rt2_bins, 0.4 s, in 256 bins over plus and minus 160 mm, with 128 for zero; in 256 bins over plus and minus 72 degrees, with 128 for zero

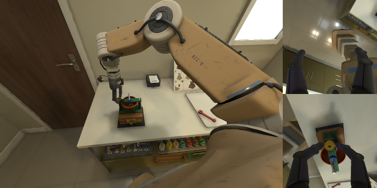R 499 -186 188, 0 0 -100, 73 -69 0, 32, tips 0 -25 146, 0 24 147. L 317 299 438, 0 0 -100, 0 -100 0, 126, tips 0 75 146, 0 -74 147. Base. Head -36 42. Camera 89 -48 592, 60 -44 -67, -58 -81 0

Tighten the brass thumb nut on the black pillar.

0 128 128 128 128 128 128 209 128 132 128 128 124 128 128 128 128 128 128 128 0 128 128 128 128 128 128 128 128 128 128 128
